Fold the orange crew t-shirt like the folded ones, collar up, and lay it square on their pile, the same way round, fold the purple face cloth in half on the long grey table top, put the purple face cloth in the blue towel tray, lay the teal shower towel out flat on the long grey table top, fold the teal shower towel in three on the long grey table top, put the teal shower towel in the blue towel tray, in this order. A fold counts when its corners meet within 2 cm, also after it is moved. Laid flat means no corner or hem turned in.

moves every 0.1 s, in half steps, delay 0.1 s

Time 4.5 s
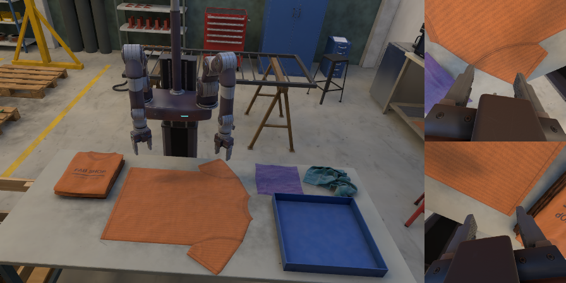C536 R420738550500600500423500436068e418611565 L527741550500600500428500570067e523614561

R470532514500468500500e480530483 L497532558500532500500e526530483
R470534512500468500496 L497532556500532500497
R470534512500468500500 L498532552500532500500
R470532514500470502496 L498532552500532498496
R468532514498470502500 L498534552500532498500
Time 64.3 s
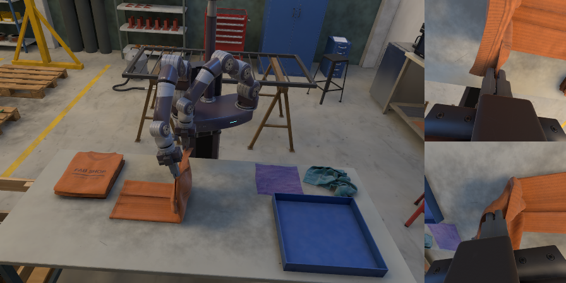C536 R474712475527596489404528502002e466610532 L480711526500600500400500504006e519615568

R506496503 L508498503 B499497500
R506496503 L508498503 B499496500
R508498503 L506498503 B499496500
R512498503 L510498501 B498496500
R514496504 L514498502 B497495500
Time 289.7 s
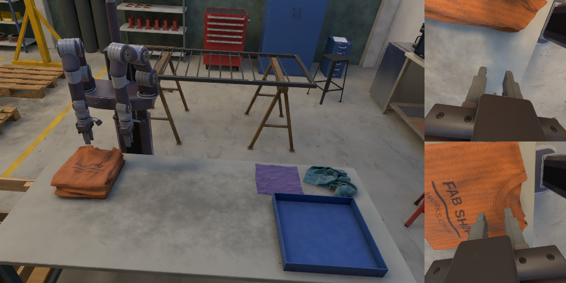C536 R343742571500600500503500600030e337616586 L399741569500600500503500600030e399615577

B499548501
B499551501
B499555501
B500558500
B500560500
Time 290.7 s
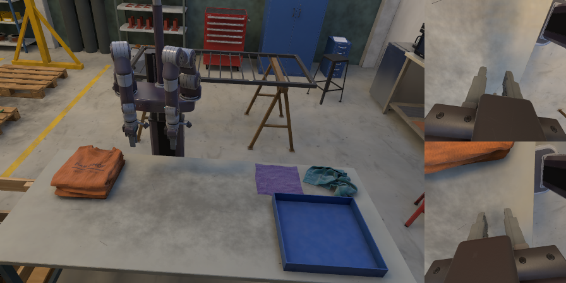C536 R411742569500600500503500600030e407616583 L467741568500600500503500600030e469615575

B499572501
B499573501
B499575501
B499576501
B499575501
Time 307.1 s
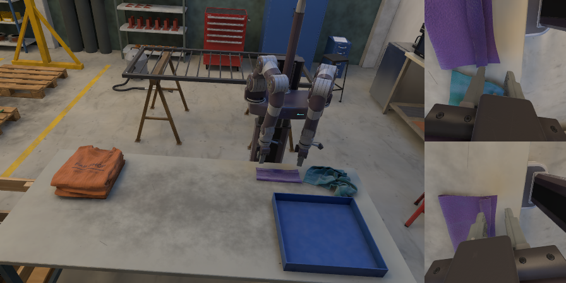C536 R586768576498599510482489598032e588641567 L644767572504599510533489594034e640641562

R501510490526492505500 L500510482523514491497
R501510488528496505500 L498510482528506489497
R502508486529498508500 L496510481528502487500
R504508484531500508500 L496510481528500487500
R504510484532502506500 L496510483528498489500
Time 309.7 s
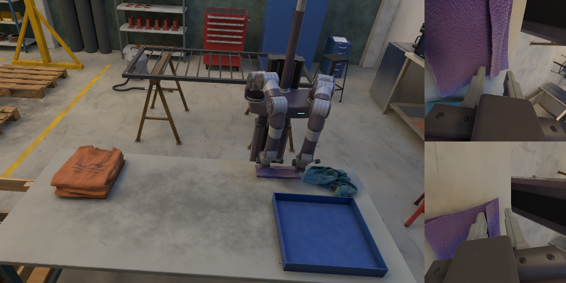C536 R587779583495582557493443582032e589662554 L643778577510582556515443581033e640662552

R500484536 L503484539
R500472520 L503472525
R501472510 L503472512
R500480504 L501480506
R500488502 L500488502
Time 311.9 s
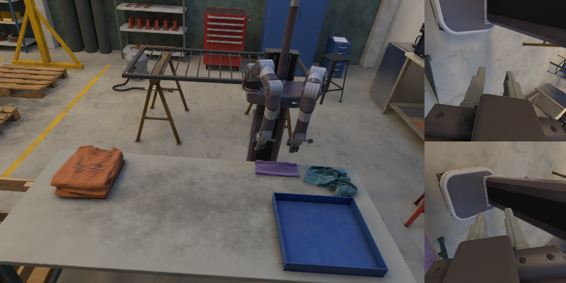C536 R586773626496582557494443582032e588656596 L643772621511582556515443581033e637656593

B459498498
B471499498
B485500499
hold
hold
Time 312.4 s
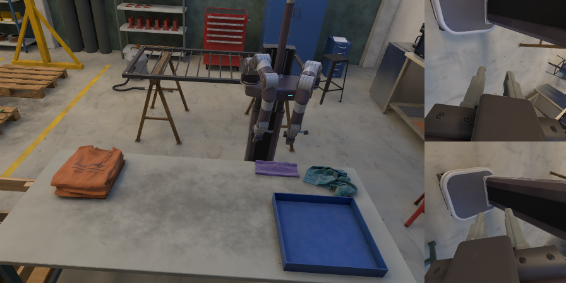C536 R585773643496582557494443582032e588656610 L642772637511582556516443581033e637656606

hold
hold
hold
hold
hold
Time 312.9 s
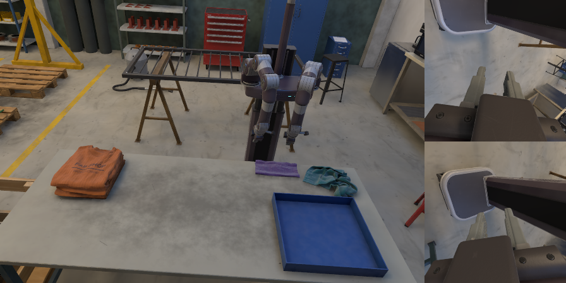C536 R586773642496582557494443582032e588656610 L642772636511582556516443581033e637656606

hold
L500500500
hold
R502496500498500500500 L502496502498500500500
R502492498494498501503 L502494498494502499500
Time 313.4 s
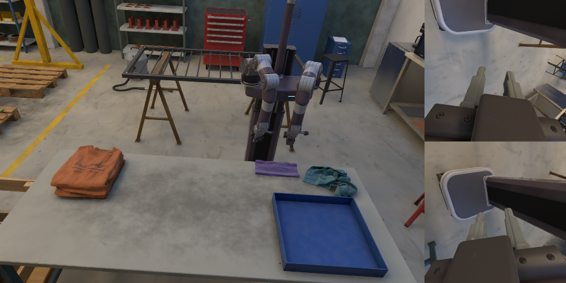C536 R586773642496582557494443582032e588656610 L642772636511582556516443580033e637656606

R505488491488496501500 L503490492488502501500
R508482481480496502503 L504484486480504502504
R509478473474496501500 L504480480473504503500
R510478469470496500503 L505480474468504502506
R506482465466496500500 L504484470465504504500
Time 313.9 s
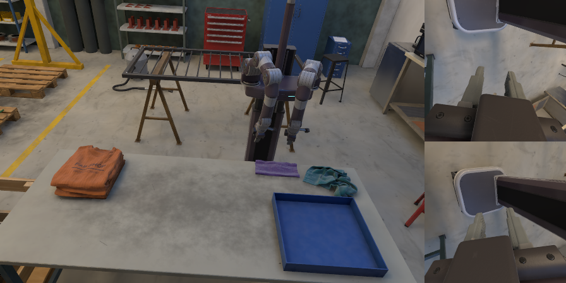C536 R587769636494591542492458590041e592645613 L643769632511591541519458589041e636646609

R503486462466496500504 L502488468467502504504
R501490460466498498500 L502490466467500508500
R501492456466500494505e483480540 L499492462468500512505e511482495
R501492458467500490500e469486569 L499494462468500514500e505492491
R501494460467500490505 L498496464468500514505
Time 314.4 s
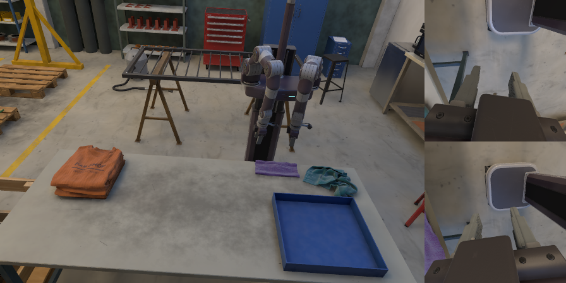C536 R588766625497599511489488599050e589639622 L644766622505599511521488597050e638640609

R499494460467500490500 L501496462468498514500
R499496460467502492504 L501496460468498514504
R501500462466502494500 L501498460467498510500
R500502464466502496504 L502502466467496506504
R500506468466504498500 L502506470467494504500
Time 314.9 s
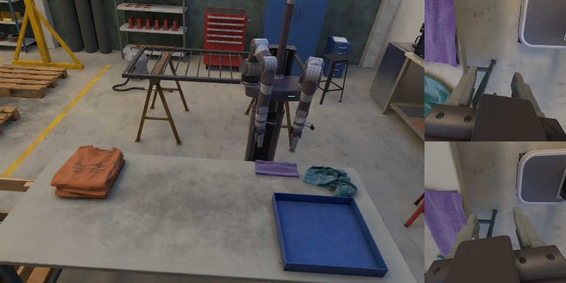C536 R588766614505598480491520598063e585640628 L644766611493598481519520596063e642643607

R497510471464506500504 L501508472465494504504
R497512473464504500500 L501512474465494504500
R499514472466504500503 L501514474465494504503
R499518472466506500500 L503516472465492504500
R499520474466506500504 L503520472465492504504
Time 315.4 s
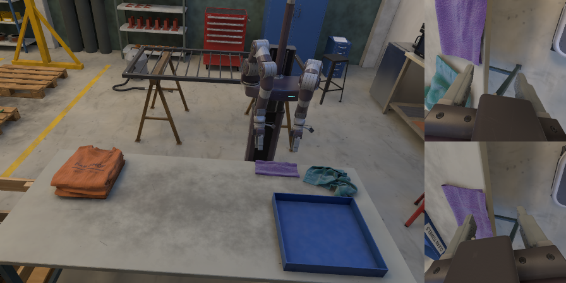C536 R588769605504587450495550586070e588651629 L644769603491587451513550586070e639657607

R499522474466504500500 L501522472466494502500
R500524470466506500503 L502524470466494502503
R500528468466506498500 L500528466466492502500
R500532468466506498503 L500532466466492502503
R500536468468506500500 L498536468468492502500
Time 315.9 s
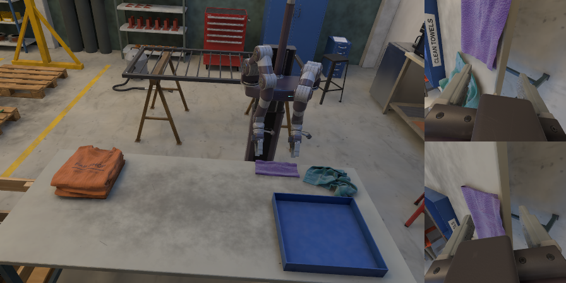C536 R587775597501569428499572569077e590666631 L645775595493569428506572569077e635673610

R502538470472508501500 L498538469471494503500
R502532480480506500500e505566523 L497532475478496501500e498542516
R501524488488504501500 L498522486486496500500
R500514496494502501500 L499512496
L500504500
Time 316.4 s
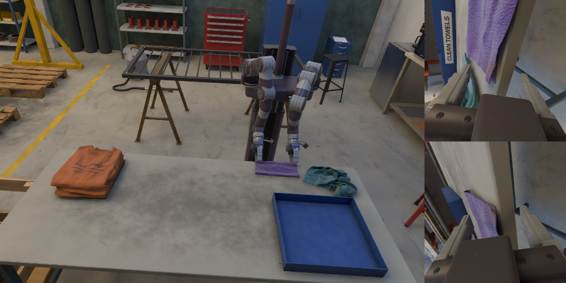C536 R587783589497551414502586551080e591685635 L644783587496551414502586551080e634690616

L500500500500500500500
L500500502
hold
R500500502 L500502502
R500504502 L500504500
R500512502 L500510500
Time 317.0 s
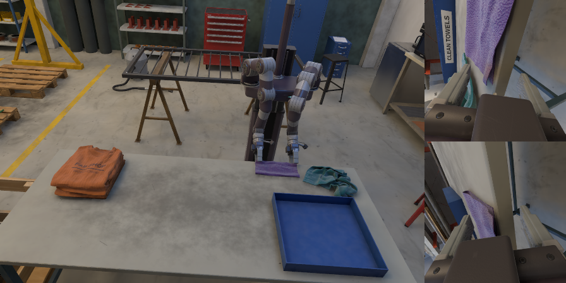C536 R587784589496550414502586550080e592687635 L644784587497550414502586550080e634691616

R500520502 L500518500
R502524502 L500522500
R502524502 L500520500
R500520502 L500518502
R500512502 L500512502
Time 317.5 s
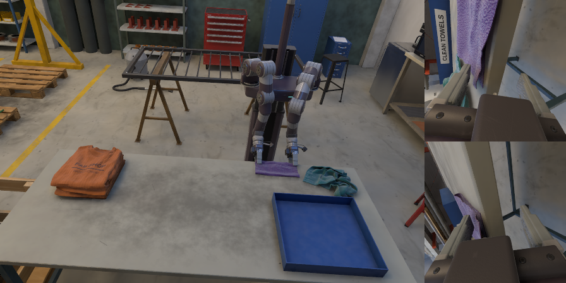C536 R587790589496550414502587550080e591693636 L644790586497550414502586550080e635696618

R500506500
R500504502
L500500500500500500500
L500500500
hold
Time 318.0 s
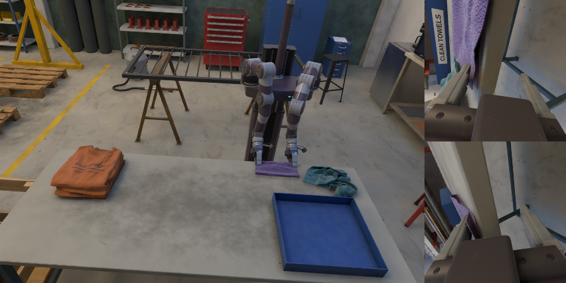C536 R587791589496549413502587549081e591694636 L644791586497550413502587550080e635697618

hold
L502502502
L502504502
hold
hold
R501504508 L501504508
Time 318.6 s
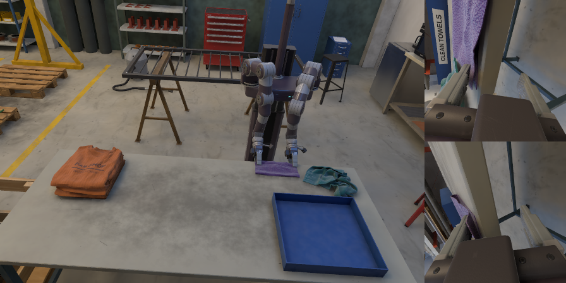C536 R587791589496549413502587549081e591694636 L644791586496549413502587549080e635698618

R502504516 L502504516
R501504526 L501502522
R500502532 L503502527
R500502530 L503502527
R501504526 L503504527
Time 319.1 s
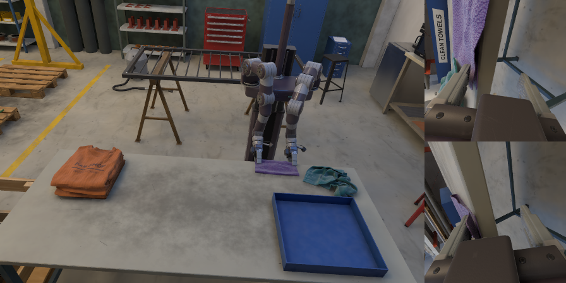C536 R588791593496549413502587549081e593694638 L644791590497549413502587549080e633699620

R499504522 L502504520
R500504516 L502502514
R501504510 L501502510
hold
hold
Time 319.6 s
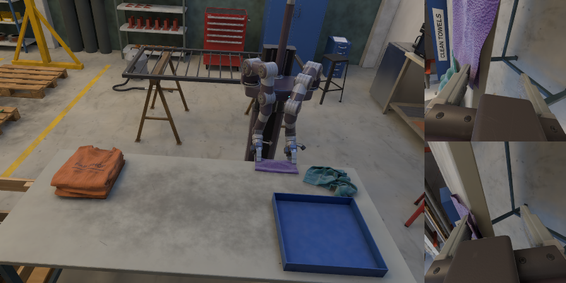C536 R588791597496549413502587549081e594695640 L644791594497549413502587549080e631700623

hold
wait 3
R500496504502500498485 L502494500502500500485
R498486502502500498471 L502486498502500500471
R498486502 L502490502
R498496504506500501484 L502494500504500499484
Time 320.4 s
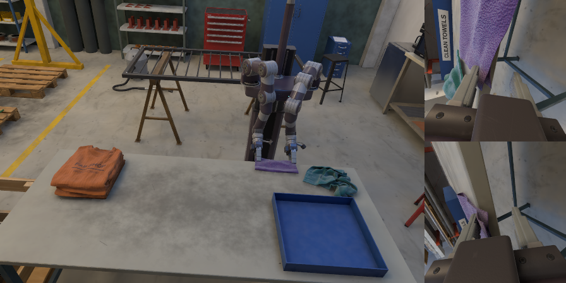C536 R588788597497548412502588548053e594693640 L644788594497549413502587549052e631698622

R500488498 L499486494
R500484496502500500490 L499484494502500500489
R500484496502500500490 L500484496
R500484498502500500490 L500484496500500500490
R500486496500500500490 L500486496500500500490
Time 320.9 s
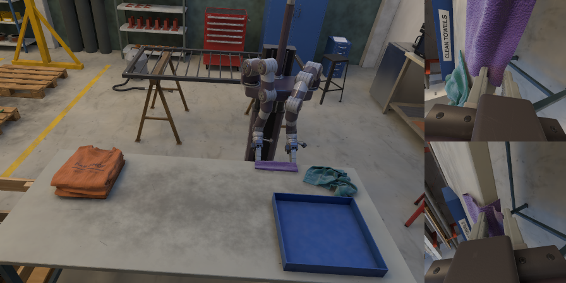C536 R588785596496550414502586550020e594687638 L644785592497550414502587550016e631693619

R499486494498500500490 L500488496500500500492
R499488494500500500482 L499488494500500500492
R500488496 L499488496498500500495
L500492498498500500495
L500498500500500500495
